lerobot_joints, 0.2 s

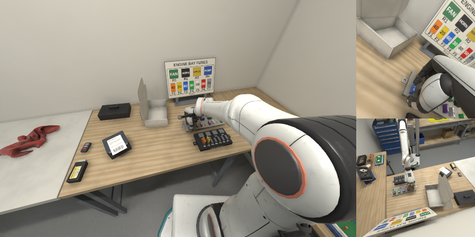R joints -7 -1 126 7 22 -22, 569 104 47, -1 0 -100, 97 24 -1, 21, tips 21 37 177, 22 97 178, 9 62 105, -14 57 93, -31 55 85. Torso joints 430. Base. Camera 23 159 641, 72 2 -69, 3 -100 0
{"j1.pos": -7.5, "j2.pos": -1.2, "j3.pos": 126.3, "j4.pos": 6.6, "j5.pos": 22.0, "j6.pos": -22.2, "grip.pos": 16, "thumb_x.pos": 21.1, "thumb_y.pos": 36.5, "thumb_z.pos": 176.6, "index_x.pos": 21.8, "index_y.pos": 96.8, "index_z.pos": 177.9, "middle_x.pos": 8.9, "middle_y.pos": 61.8, "middle_z.pos": 105.3, "ring_x.pos": -13.7, "ring_y.pos": 57.1, "ring_z.pos": 93.3, "little_x.pos": -30.6, "little_y.pos": 55.4, "little_z.pos": 84.8, "t1.pos": 430.1, "forward.pos": 0.0, "left.pos": 0.0, "turn_left.pos": 0.0}

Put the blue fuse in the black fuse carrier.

{"j1.pos": -7.4, "j2.pos": -1.1, "j3.pos": 126.7, "j4.pos": 7.1, "j5.pos": 21.3, "j6.pos": -22.5, "grip.pos": 15, "thumb_x.pos": 21.4, "thumb_y.pos": 37.3, "thumb_z.pos": 176.3, "index_x.pos": 21.6, "index_y.pos": 96.3, "index_z.pos": 177.8, "middle_x.pos": 8.8, "middle_y.pos": 61.5, "middle_z.pos": 105.4, "ring_x.pos": -13.8, "ring_y.pos": 57.1, "ring_z.pos": 93.1, "little_x.pos": -30.0, "little_y.pos": 55.4, "little_z.pos": 84.4, "t1.pos": 430.1, "forward.pos": 0.0, "left.pos": 0.0, "turn_left.pos": 0.0}
